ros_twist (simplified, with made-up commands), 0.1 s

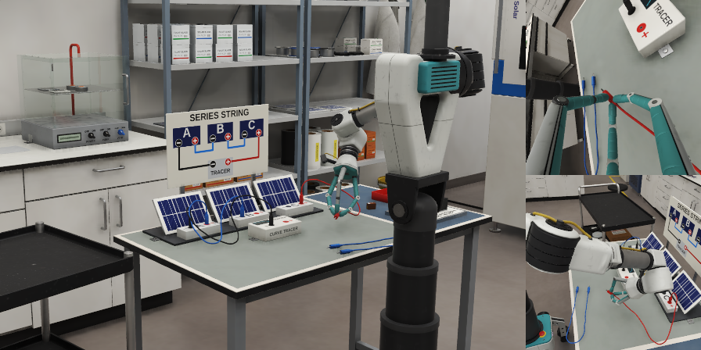R 478 -298 68, -32 62 -72, 34 -63 -70, 9, tips 0 -17 198, 6 2 198, -8 3 199. Base. Camera -960 1460 687, 69 -69 -22, -70 -71 1

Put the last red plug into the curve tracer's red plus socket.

twist: {linear: {x: 0.042, y: 0.058, z: 0.037}, angular: {x: -0.35, y: -0.71, z: 0.45}}
gripper: {position: 0.007}
thumb: {thumb_x: 0.000, thumb_y: 0.000, thumb_z: 0.000}
index: {index_x: 0.000, index_y: 0.000, index_z: 0.000}
middle: {middle_x: 0.000, middle_y: 0.000, middle_z: 0.000}
cmd_vel: {linear: {x: 0.000, y: 0.000}, angular: {z: 0.00}}
